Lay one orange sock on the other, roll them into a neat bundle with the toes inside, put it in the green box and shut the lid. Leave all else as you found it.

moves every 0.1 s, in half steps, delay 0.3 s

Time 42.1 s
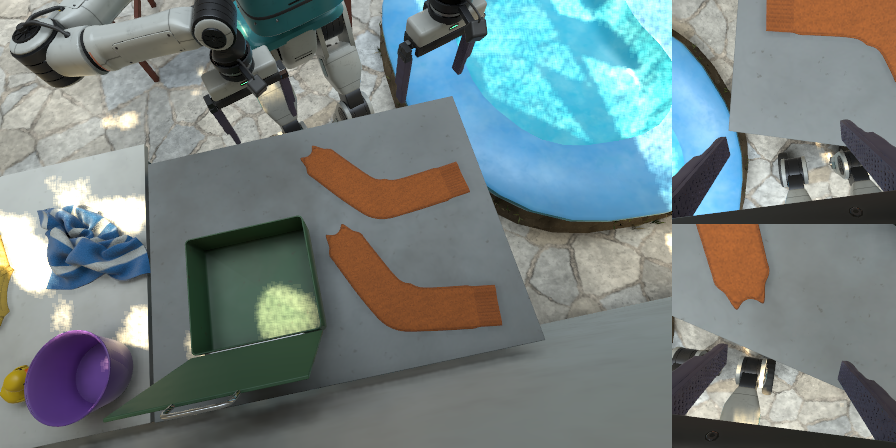C572 R442662363500600500412500453128e367604363 L532655379500600500412500453128e568597445

hold
B504500496
B515500487
B529499475
B542499463
R499502497 L498502495 B552498455
B557497450
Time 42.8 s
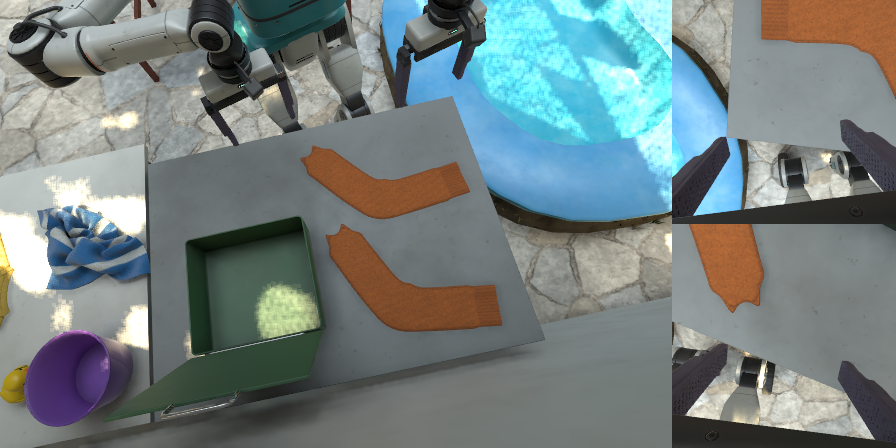C572 R440662358500600500410500456128e366604361 L531655371500600500410500456128e569597434

B558497448
B556498450
B550498455
B541498464
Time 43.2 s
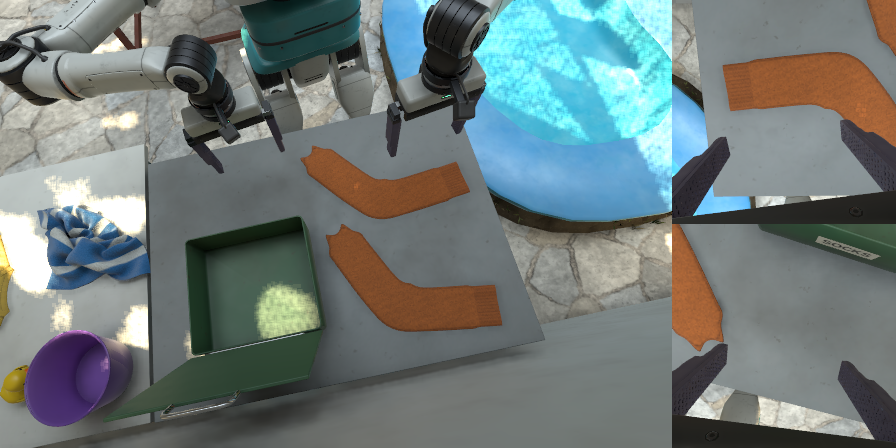C572 R433663338500600500404500470128e359604352 L524655336500600500404500470128e572597394

B528499475
L501498504 B514500487
R502498502 L503498505
hold
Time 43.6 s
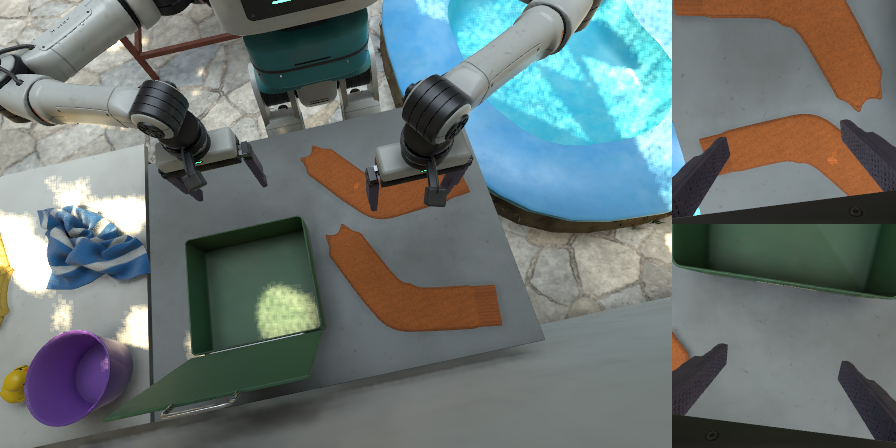C572 R425663323500600500402500482128e354604346 L516655311500600501402500482128e569597363

hold
hold
hold
hold
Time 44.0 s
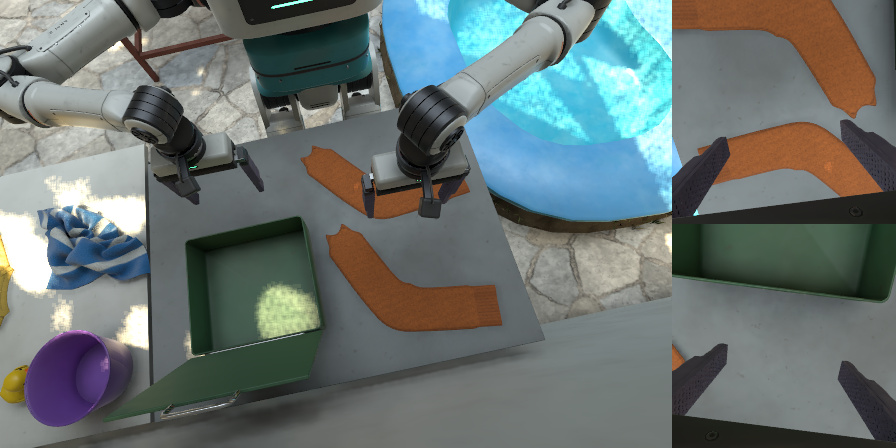C572 R425662323500600500402500482128e354604346 L515655311500600500402500482128e569597362

R500502500 L500502500
R500512500e500512500 L500512500e500512500
R500528500e500528500 L500528500e500528500
R500542500e500540500 L500542500e500540500
R500548500e500544500 L500548500e500544500
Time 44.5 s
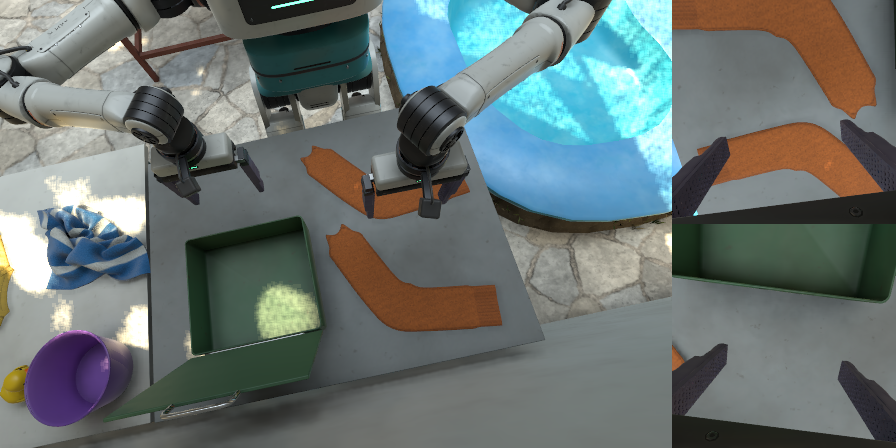C572 R425664323500600500402500482128e354605346 L515656310500600500402500482128e570598362

R500548500e500546500 L500548500e500546500
R500540500e500544500 L500540500e500544500
R500528500e500534500 L500528500e500534500
hold
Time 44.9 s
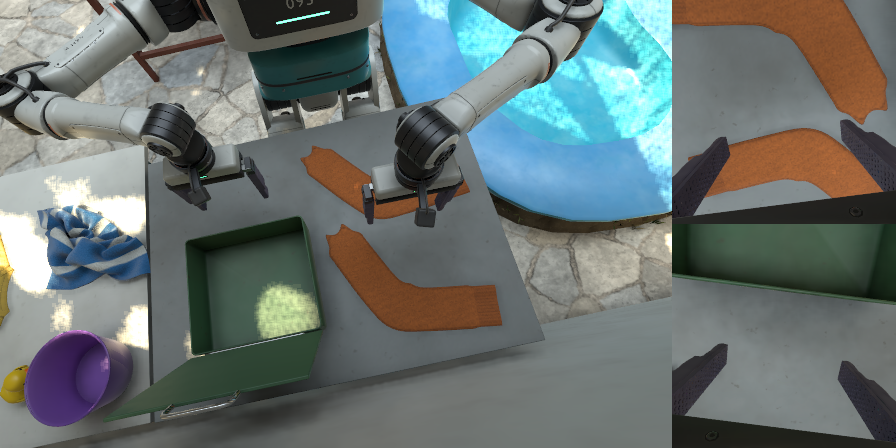C572 R425673323500600500402500482128e354612346 L515665310500600500402500482128e570605362

hold
hold
hold
hold
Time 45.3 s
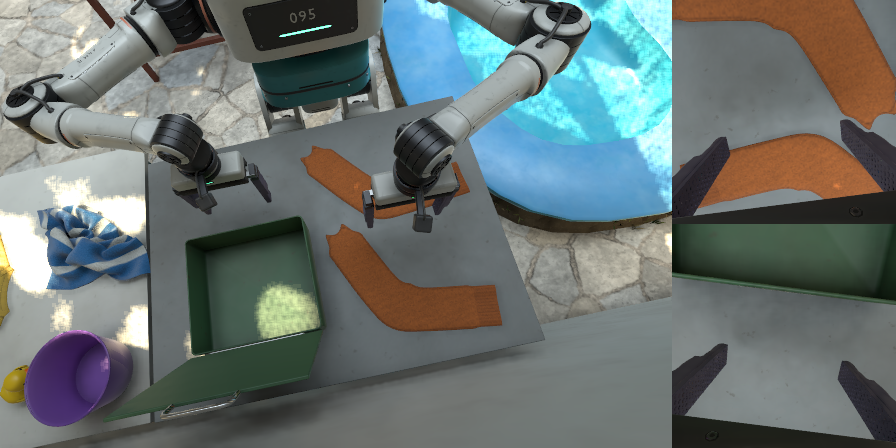C572 R425677323500600500402500482128e354619346 L515670310500600500402500482128e570612362

R525488497498514502484 L519504480496502499484
R550474497496530501469 L540506458490502498469
R562468497495534503500 L550508450488502499500
R560470499495534503460 L548506451488502499460
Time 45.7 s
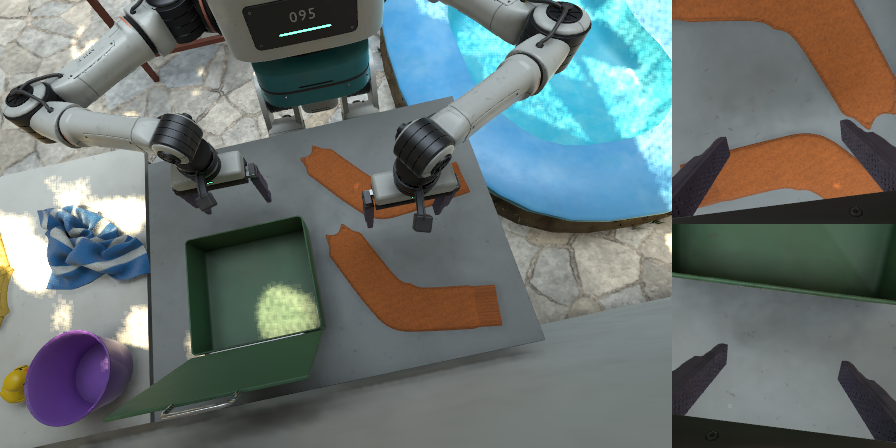C572 R425677323500600500401500484128e354619346 L516670310500600500402500483128e570612362

R558470499494534501468 L547504453490502498479
R558470497494534501474 L545506453490504498481
R558470497496534501500 L546506451488504497500
R560470499496534501484e564464479 L548506451488502497484
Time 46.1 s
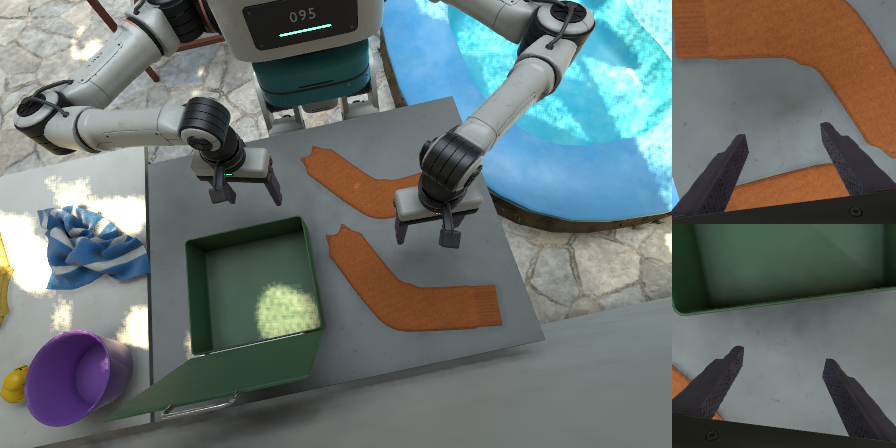C572 R440669322497600496401498513081e369614335 L528672298501600491401500484081e572613363

R560470499494534501500e564446488 L547506453488502499500
R558470497494534501484e565448492 L547506453488502499485
R559476493494534501500 L545504453488502497500
R558486488496534501497 L543504452488504497496
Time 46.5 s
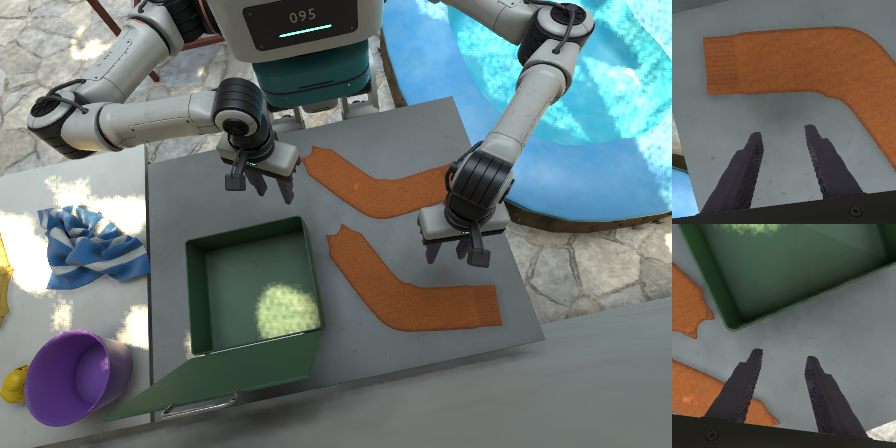C572 R452664322494600493407497536049e380609331 L536673288502599484401500487049e573614364

R557504476496532501500 L543504454488502497500
R558522462494530501500 L540504458488502497500
R557544447494528501500 L537506461490502498500
R557558439496526501500 L535506463490502500500
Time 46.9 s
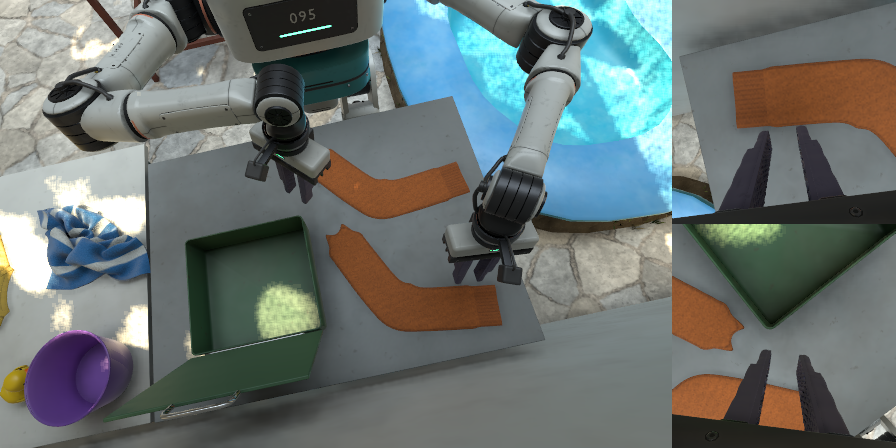C572 R466660318490599491421498562030e398601329 L548674277502597475401500489030e573616364

R552566442496522501500 L530512466492502498500
R541566452496518499500 L526520473494502499500
R528566465496512499500 L518532482494502499500
R517560479496506499500 L510540490
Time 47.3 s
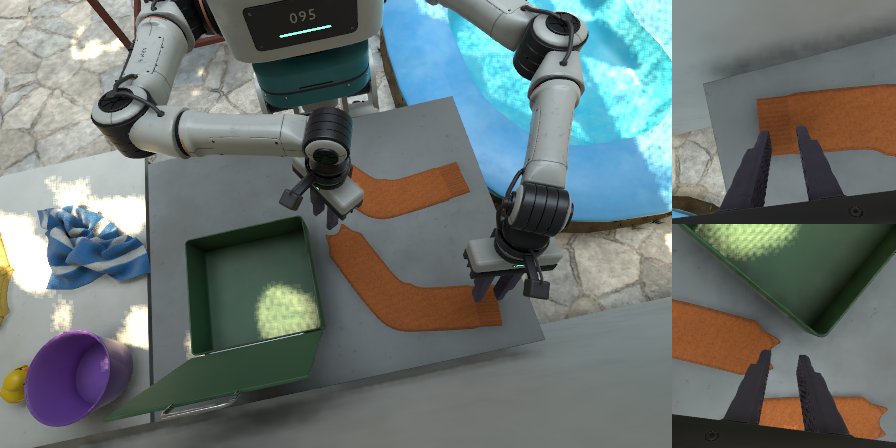C572 R478671306486599491436498576030e414606327 L556676268503595469400500491030e571618363

R508538490 L505528495
hold
hold
hold
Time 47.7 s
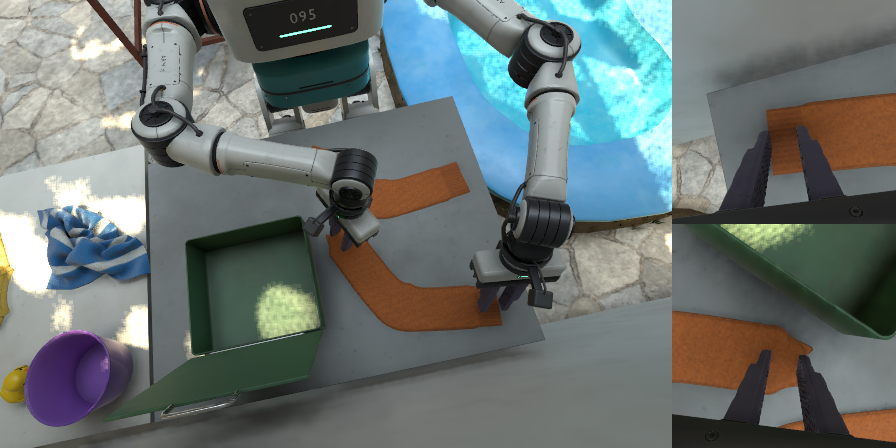C572 R483683301486598490441499581030e420613327 L558683266503594466400500492030e571622362

hold
hold
R500502502 L500502500
R501506504500502500500 L502506502
R503510507 L501510504
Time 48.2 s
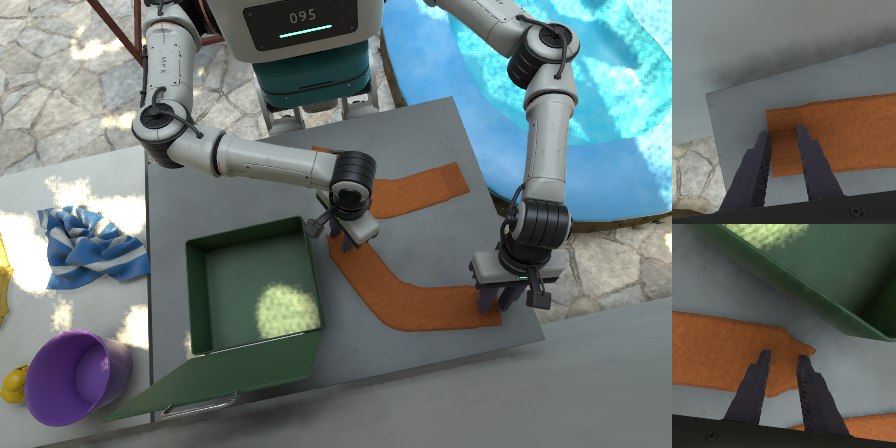C572 R483683301486599490440500580030e420613327 L558683266503594466400500492030e571622362

R503510507 L502510502
R503510507 L500510502500502500500
R501510504 L500510502
R502510502500502500500 L500512502
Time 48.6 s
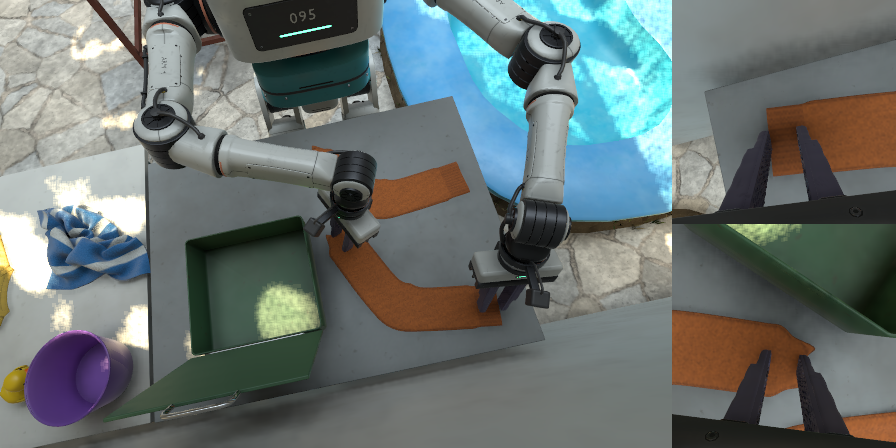C572 R483685302486598490441500581030e420614327 L559684266503594466400500492030e572622363

R500512500 L500512500
R500500500 L500500500
L500500502
hold
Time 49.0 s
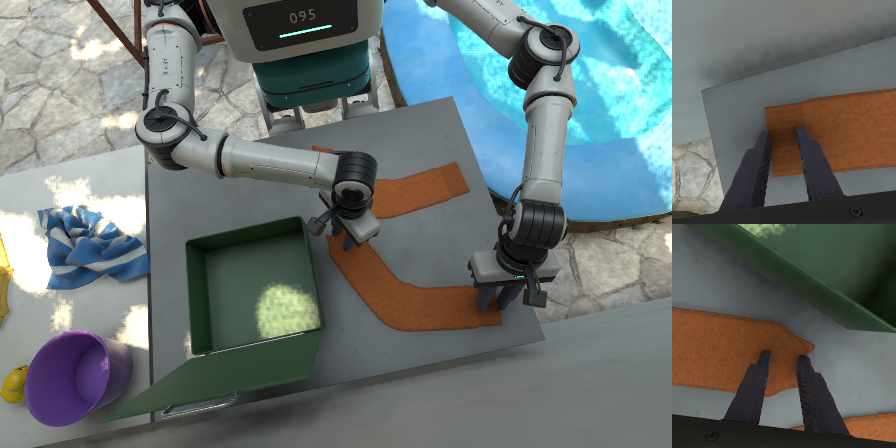C572 R483687303486598490442500581030e420614327 L558686266503594466400500492030e572623363

hold
hold
hold
hold
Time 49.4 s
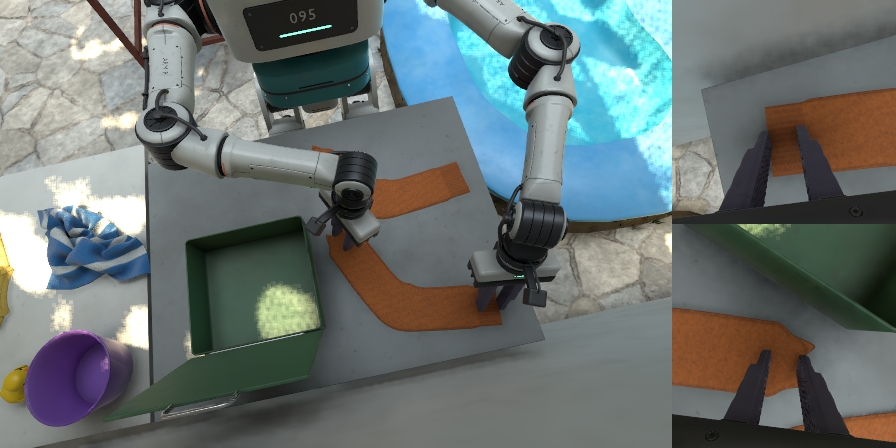C572 R483686303486598490442500581030e420614327 L558686267503594466400500492030e572623363

R500502502 L500502500
R500504502500500500490 L500504500500500500490
R500504500500500500490 L500504500500500500490
R500504500500500500490 L500504500500500500490
L500504500500500500490
L500504500500500500490
R500504500502500500490 L500504500500500500490
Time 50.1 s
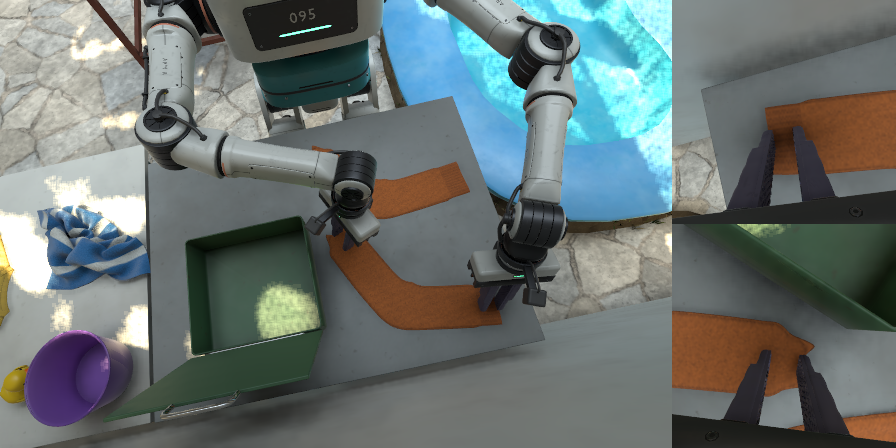C572 R483686303486598489442501581030e420614327 L558686267503594466400500492020e572623363

R500504500502500500490 L502504500500500500495
R500504500500498502490 L502504500500500500495
hold
R498504502502500500495
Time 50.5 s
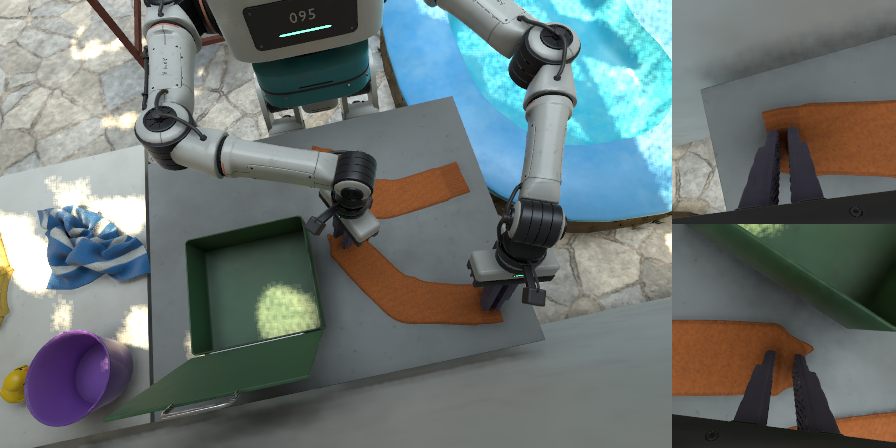C572 R483686303486599490442500581020e420614327 L558686267503594465400500493003e572623363

R498504502502500500495
hold
R500504500
hold
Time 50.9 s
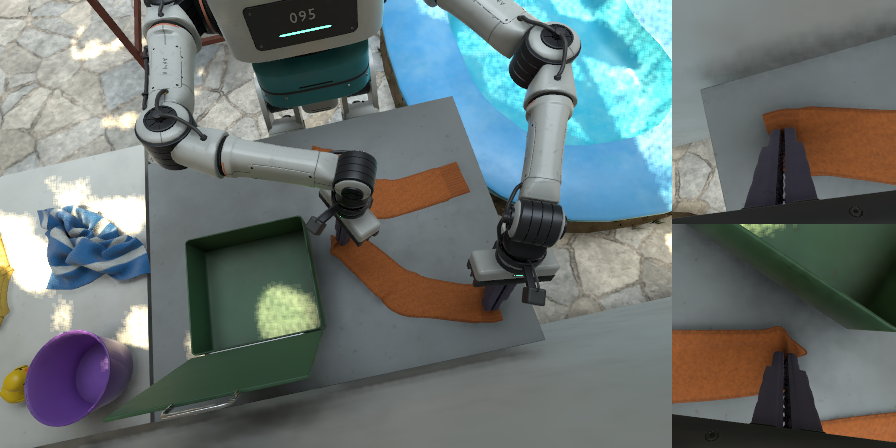C572 R483686303486599490441500581003e420614327 L558686267503594465400500493004e572623363

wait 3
R505476497 L495476503502498500500
R512448494500498500500 L490448506502496500500
R511432496500496500500 L486432509502496500500
R504430501500494500500 L484430517504496501500
R496428507500494500500 L484428525504494501500
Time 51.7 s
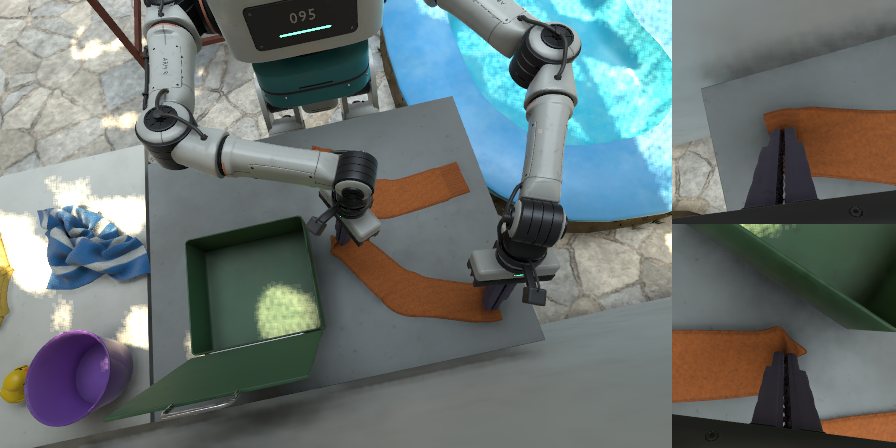C572 R484683302486599490441500581003e421612327 L558682267503594466400500491004e572621363

R486426515500492500500 L484426535506490501500
R478426524500490500500 L481428547508488502500
R471432528500488502500e472452508 L478434554508488502500
R465448535500488502500e461450510 L475448564508488502500
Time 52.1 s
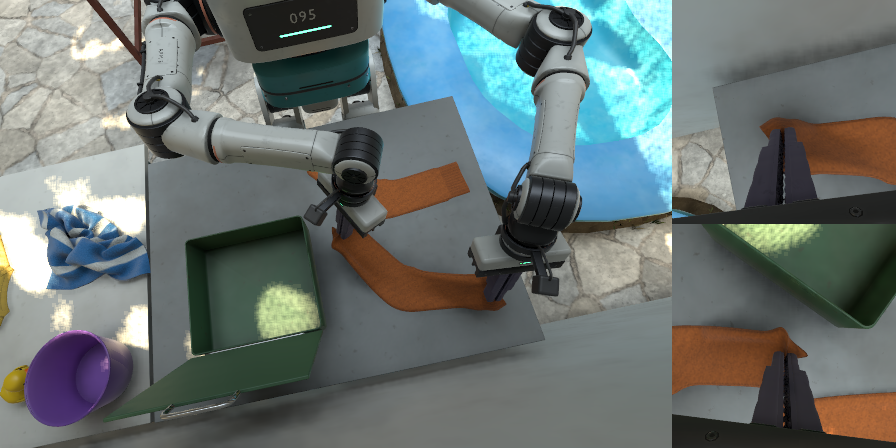C572 R485667303487599489437500578003e420604329 L554667272504595468401500487004e573613364

R462468543502488500500e453464508 L471466575508488502500
R455486545502488500500e448484503 L467486583508488502500
R452498549502490500500 L466500589508488502500
R452502551502490500500 L463504592508488502500
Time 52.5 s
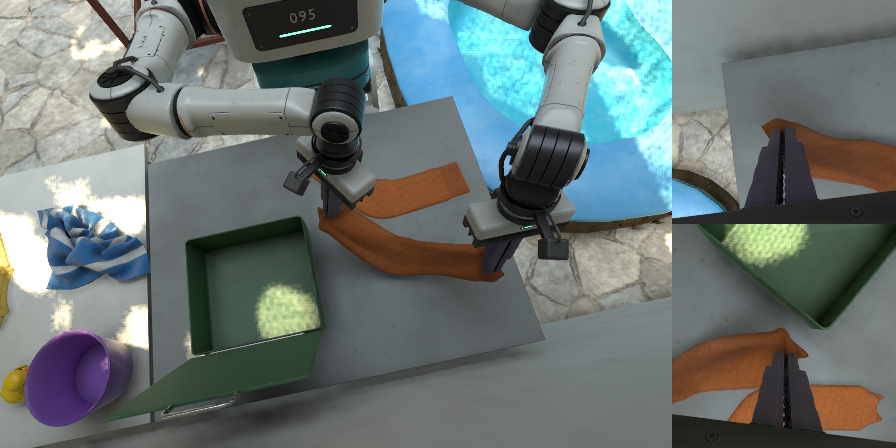C572 R478654311488598487431501572003e411594330 L549653285505596474402499478004e577607369

R455504547502490502500 L466506587508490502500
R471502530502494502500 L480504555508494502500
L492504519
L498504502
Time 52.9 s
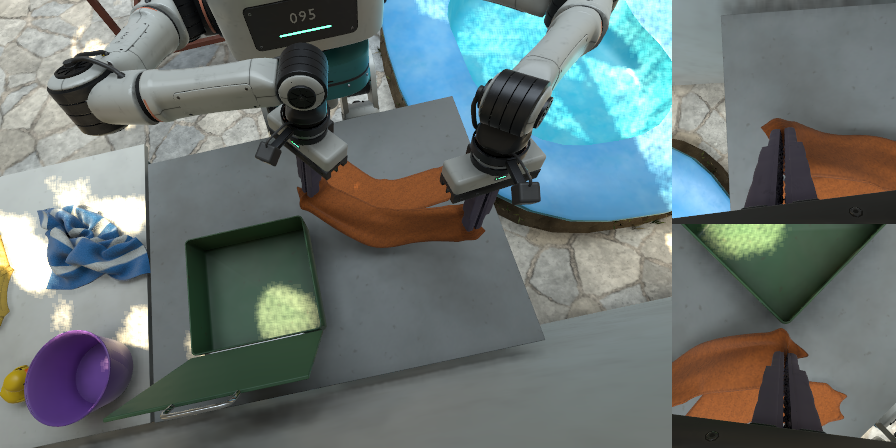C572 R468653321489598487425501566003e399594331 L542653304507597478405500469004e583607376

hold
hold
hold
hold
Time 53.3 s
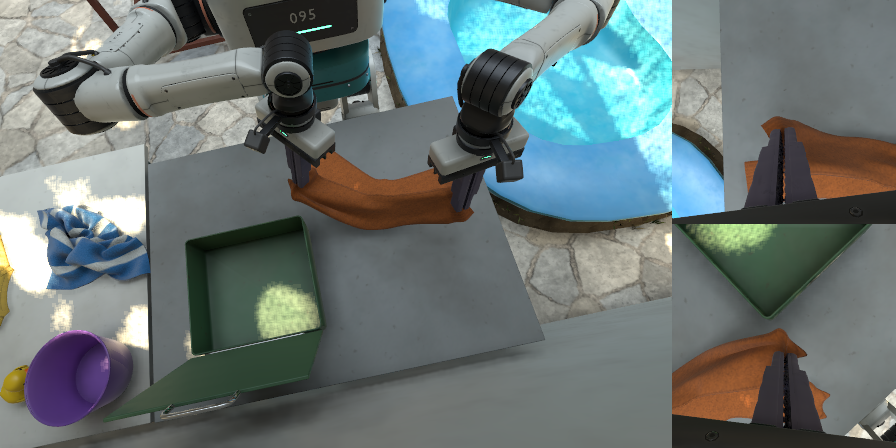C572 R465653324488598487423500564003e398594331 L540653309507598481405501467003e583607376

hold
hold
hold
hold
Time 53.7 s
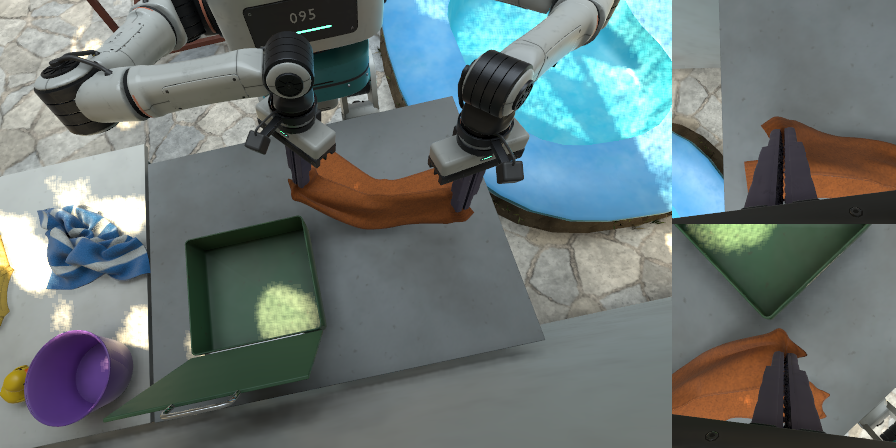C572 R465653324488598487423499564003e398594331 L540653309507598481405501468003e583607376

hold
hold
hold
hold
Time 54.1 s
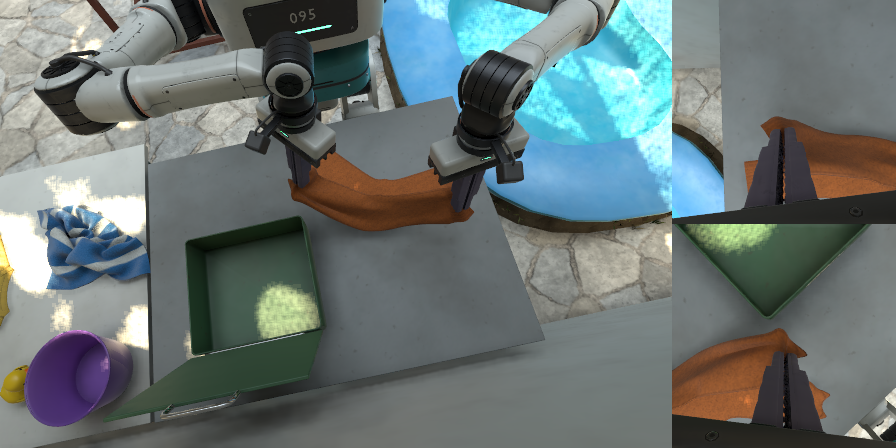C572 R465653324488598487423499564003e398594331 L540653309507598481405500468003e583607376

R503532521 L503530521
R507562543 L507562543
R509568553500498500500 L511570554500500502500
R510562557 L509562559
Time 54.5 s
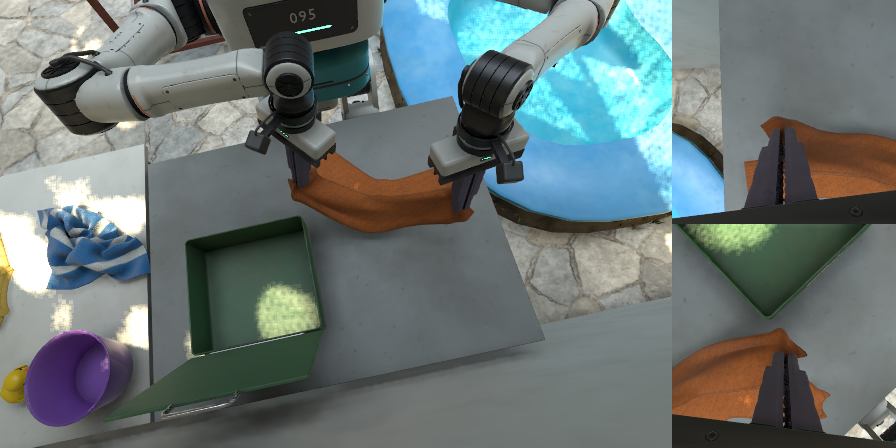C572 R465654324489598487424500565003e398595331 L540654309507598481405500468003e585608377

R510558564 L508556563
R512556564 L510554564
R511552560 L511552560e524514548
R511546554e533512497 L511548554
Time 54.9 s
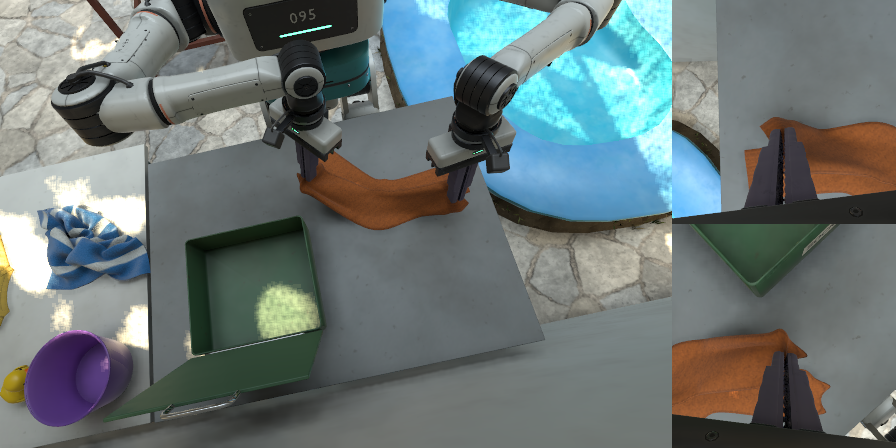C572 R467667335488598487423500564003e401599329 L542667320506598481405500468003e591614384

R510542547 L510542547
R507536541500500500519 L507536541500500500518
R503522525 L505522524
R498506508 L504506509
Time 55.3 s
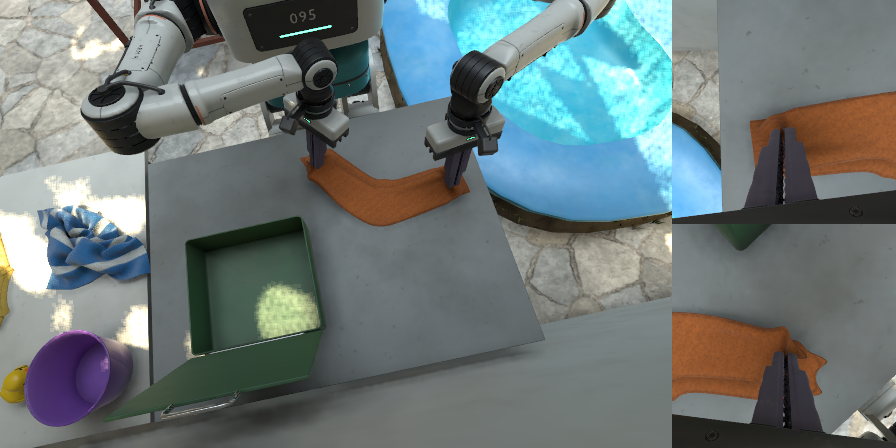C572 R470679348488598487423500564003e409602328 L544678333506598480405500468003e597618395

R498500502 L503500503
R498498502 L506498501
R498494502 L508496502
R498488502500500498528 L508490502
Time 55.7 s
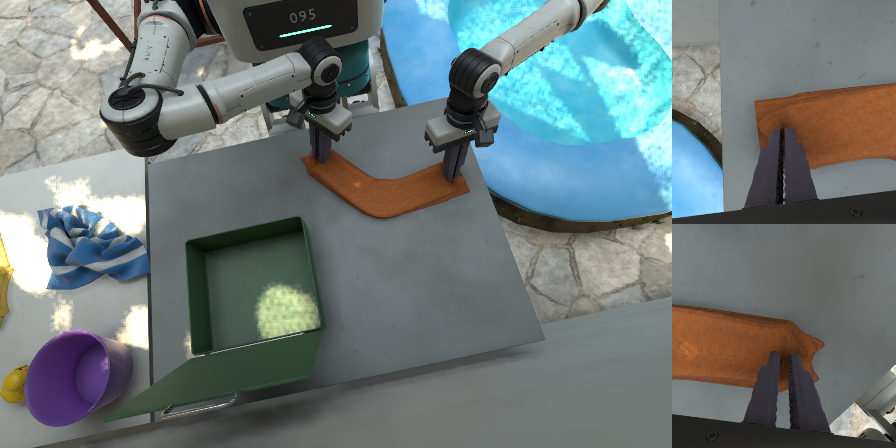C572 R470684354488598486423500564022e413604328 L546684339506598480405500468021e599620401

R498482502504500493500 L506478501
R496480499507500487500 L504464501
R498488500507500485500 L502450500
R500496502505500489500 L502446500
